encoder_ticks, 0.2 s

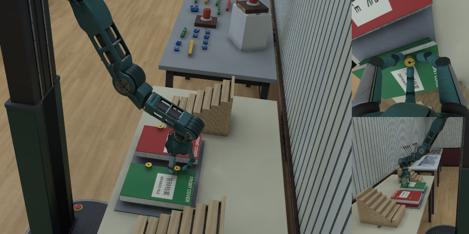R joints 14 24 47 23 -104 34, 431 -44 820, 1 0 -100, 66 -75 0, 33, tips 0 -25 152, 22 13 153, -21 12 152. Torso joints 832. Base. Camera 556 -1265 1900, -10 82 -57, 99 16 6
2206,2322,2583,2304,861,2431,33,0,-25,152,22,13,153,-21,12,152,832,0,0,2048

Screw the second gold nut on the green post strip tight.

2148,2369,2499,2119,829,2151,33,0,-24,152,22,13,153,-21,12,152,832,0,0,2048
